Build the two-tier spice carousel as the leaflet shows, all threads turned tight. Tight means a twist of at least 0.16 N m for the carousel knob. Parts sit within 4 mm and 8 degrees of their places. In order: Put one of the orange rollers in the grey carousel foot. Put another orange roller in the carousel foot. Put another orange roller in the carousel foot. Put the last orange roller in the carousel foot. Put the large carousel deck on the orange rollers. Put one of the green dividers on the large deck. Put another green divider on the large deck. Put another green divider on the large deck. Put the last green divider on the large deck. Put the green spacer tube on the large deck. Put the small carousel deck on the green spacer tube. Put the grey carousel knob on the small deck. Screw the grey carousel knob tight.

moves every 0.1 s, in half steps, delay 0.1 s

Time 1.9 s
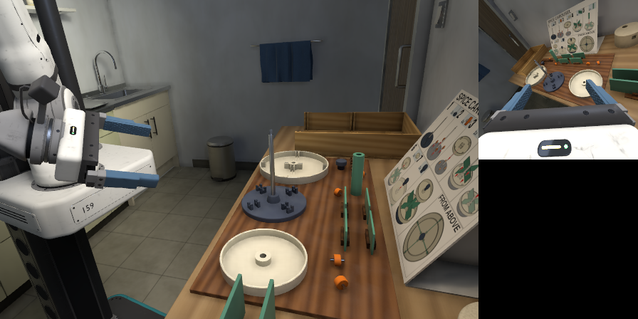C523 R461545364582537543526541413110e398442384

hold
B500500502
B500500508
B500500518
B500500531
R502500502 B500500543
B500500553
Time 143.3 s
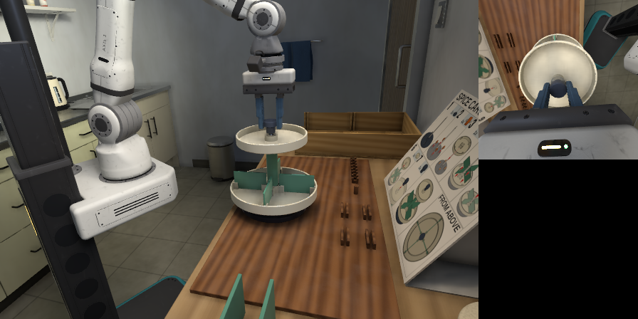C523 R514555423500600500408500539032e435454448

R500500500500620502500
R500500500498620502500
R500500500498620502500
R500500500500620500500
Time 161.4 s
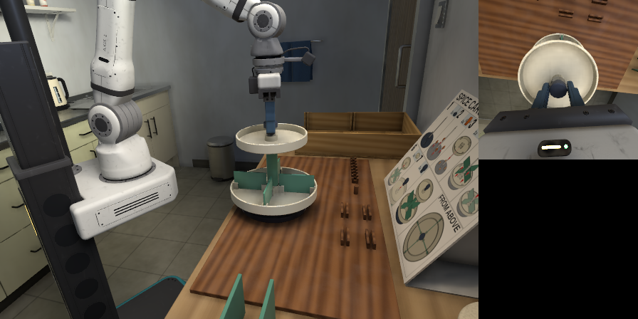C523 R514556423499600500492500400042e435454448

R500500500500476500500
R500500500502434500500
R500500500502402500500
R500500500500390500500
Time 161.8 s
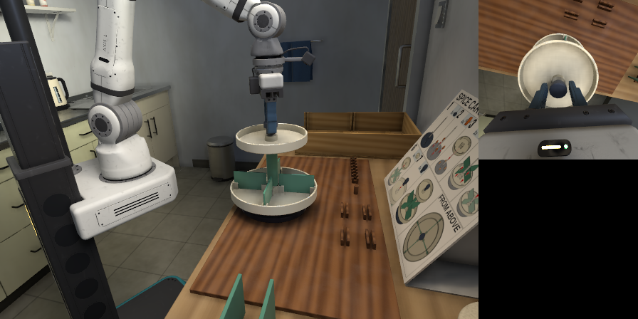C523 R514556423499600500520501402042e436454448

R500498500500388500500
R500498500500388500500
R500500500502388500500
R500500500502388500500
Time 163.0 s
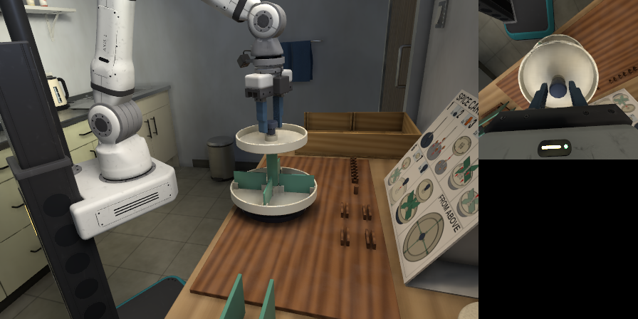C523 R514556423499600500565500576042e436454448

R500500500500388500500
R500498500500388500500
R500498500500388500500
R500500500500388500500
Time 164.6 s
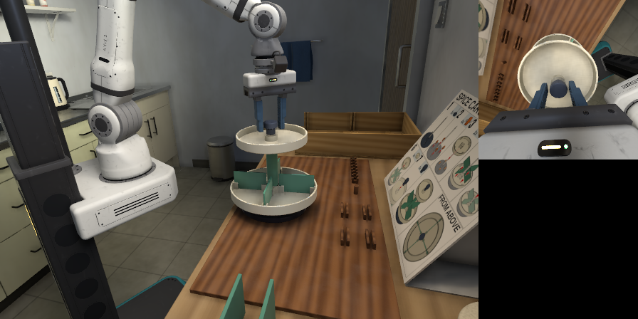C523 R514556423499600500403499475042e436454448

R500498500500500500460
R500500500500500500460
R500500500500500500466
hold
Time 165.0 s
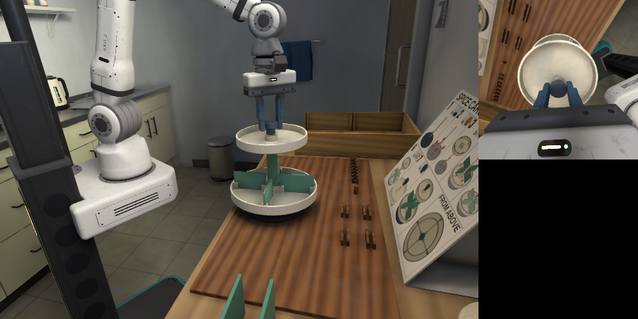C523 R514556423499600500403499475032e436454448

hold
R500500500500524500500
R500500500500568500500
R500500500500602500500
R500500500500614500500
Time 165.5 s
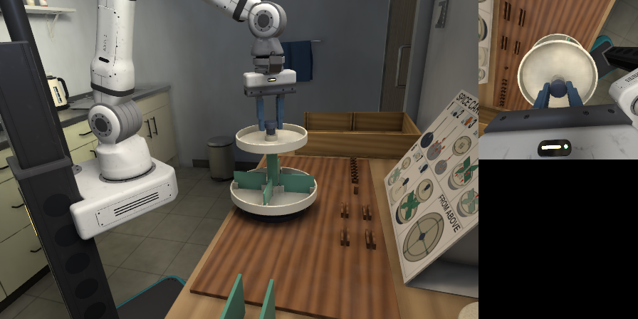C523 R514556423499600500400499504032e436454448

R500500500498616500500
R500500500498616500500
R500500500498616500500
R500500500498616500500
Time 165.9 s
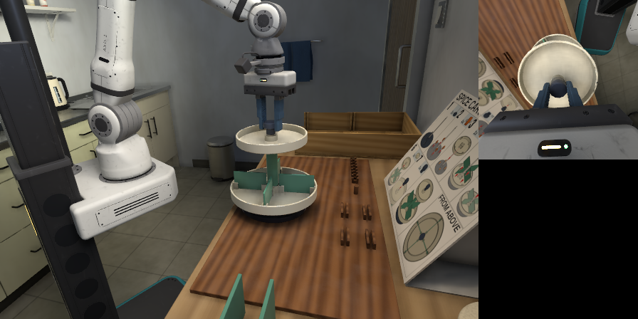C523 R514556423499600501433499574032e436454448

R500500500498616500500
R500500500498616500500
R500500500498616502500
R500502500498616502500
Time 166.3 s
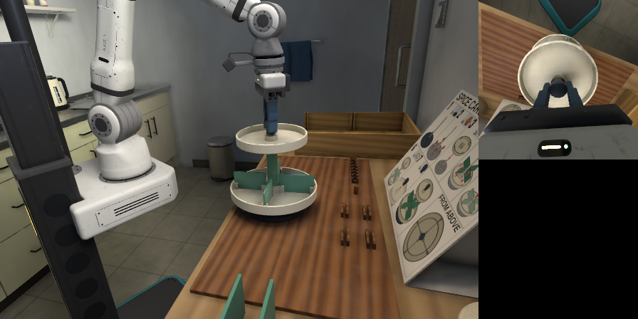C523 R514556423500600501507499600032e435454448

R500502500498616502500
R500502500498616502500
R500502500498616502500
R500502500498616504500
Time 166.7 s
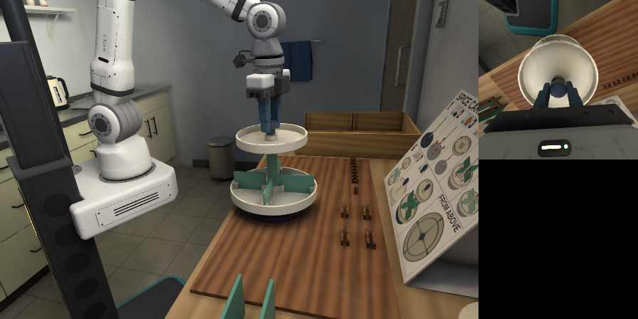C523 R514556423500600501577499564032e435454448

R500502500498618504500
R500502500498618504500
R500502500498616504500
R500502500498616504500
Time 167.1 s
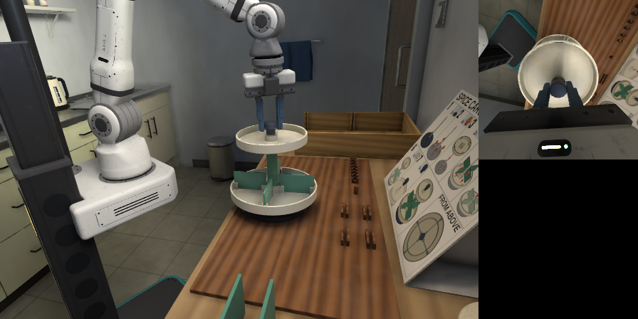C523 R514556423501600501599499488032e435454448

R500502500500616504500
R500502500500616504500
R500502500500592504500
R500502500502550502500
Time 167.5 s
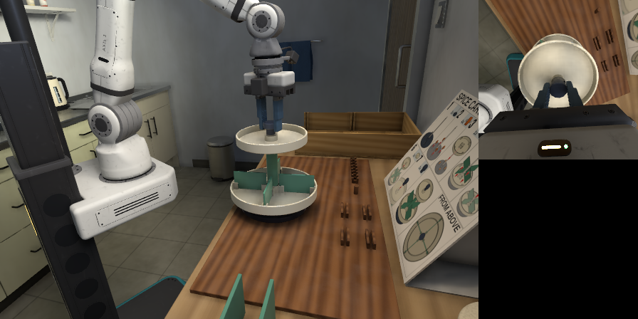C523 R514556423500600499561499421032e435454448

hold
R500502500502504502500
hold
hold
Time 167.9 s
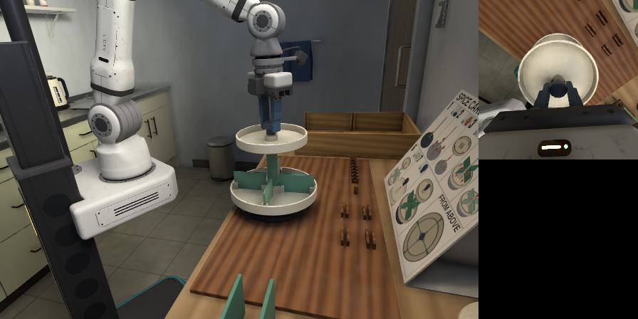C523 R514556423500600499551499414032e435454448

R500500500502500502540
R500500500502500502540
R500500500502502502540
R500500500502502502540
R500500500502500500540
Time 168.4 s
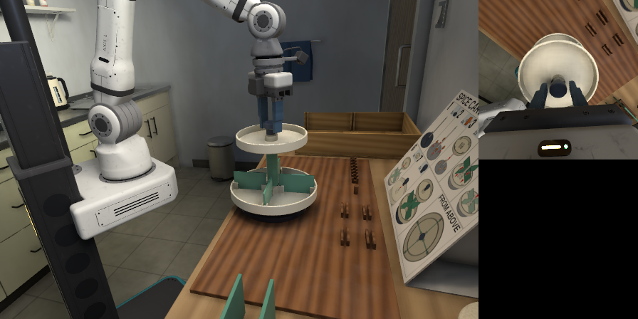C523 R514556423499600500550500413053e436454448

R500500500500500500540
R500500500500500500540
R500500500500500500539
hold
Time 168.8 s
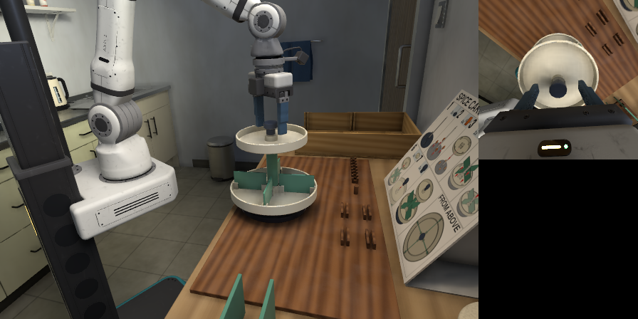C523 R514556423499600500550500413089e436454448

hold
hold
hold
hold
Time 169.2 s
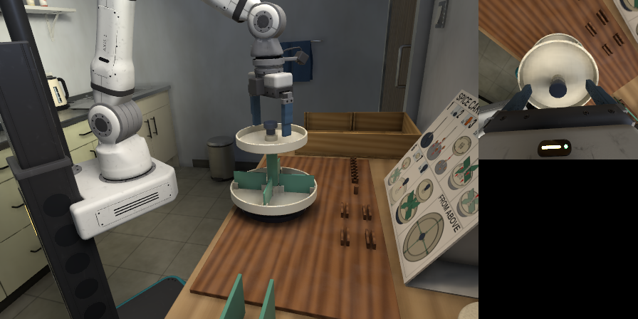C523 R514556423499600500550500414110e436454448

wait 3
R500496500
R500482500498500496500
R502462500496500490500
R498436502494500484500
R494420502494500478500
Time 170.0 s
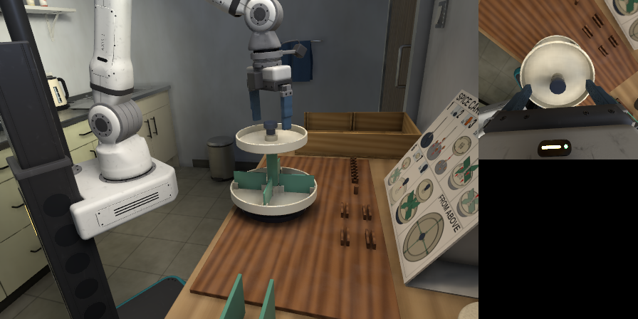C523 R514549423505600498550495414110e430452450

R488420504490500470500
R484428506488500464500
R476438508489500462500
R468444510489500462500
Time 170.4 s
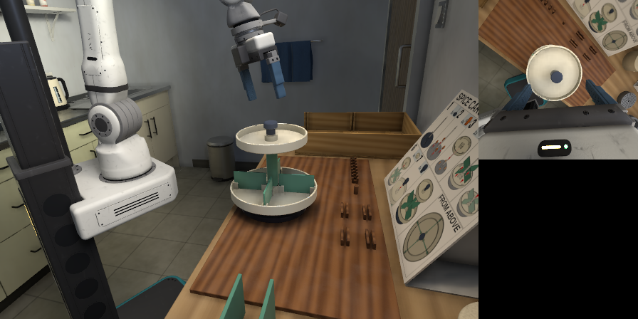C523 R511534424528596491547478415110e410449456

R456452513487500462500
R444454519487500462500
R438462521490500468500
R452476515494500480500
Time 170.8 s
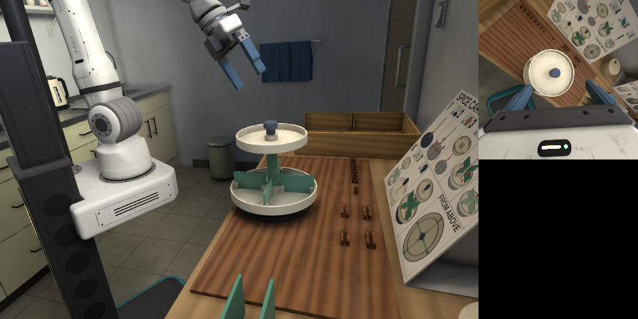C523 R500525427551584483539460417110e384453464

R478492508
hold
hold
hold
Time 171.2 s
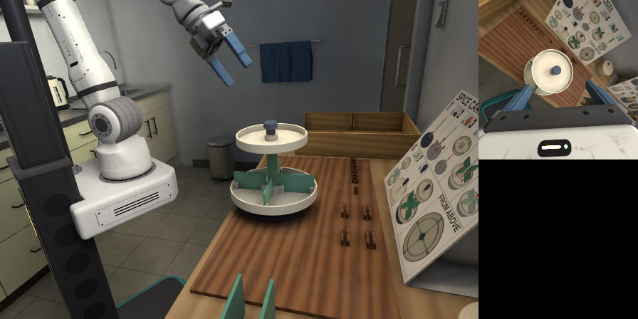C523 R498524428554582482538458418110e379454466

hold
hold
hold
hold
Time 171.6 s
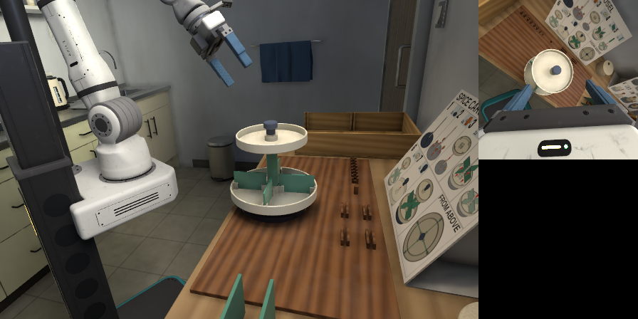C523 R498524428554582482538458418110e379454466

hold
hold
hold
hold
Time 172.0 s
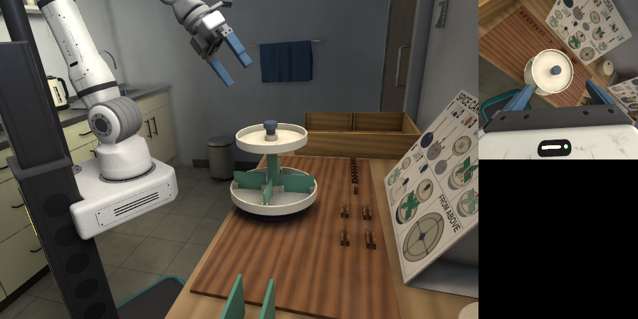C523 R498524428554582482538458418110e379454466

done
